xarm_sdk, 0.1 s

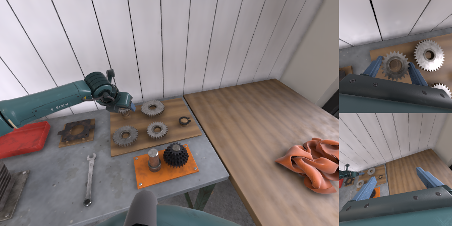R 329 -385 408, 83 9 -55, 8 -100 -4, 110. L 618 109 56, 50 -14 -85, -30 -96 -2, 70. Base. Head -8 43. Camera 112 -12 477, 72 -10 -68, -14 -99 0
right.set_servo_cartesian([329.4, -384.8, 408.1, -175.5, -56.2, 0.7])
right.set_gripper_position(850)
left.set_servo_cartesian([618.4, 108.6, 55.5, -178.9, -31.6, -17.7])
left.set_gripper_position(539)
base.move(0.0, 0.0, 0.0)
head.move(-8.0, 43.0)

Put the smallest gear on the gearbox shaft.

right.set_servo_cartesian([329.0, -384.7, 408.2, -175.5, -56.2, 0.7])
left.set_servo_cartesian([594.9, 98.6, 97.5, -178.9, -31.6, -25.2])
left.set_gripper_position(425)
base.move(-0.1, 0.0, 0.0)
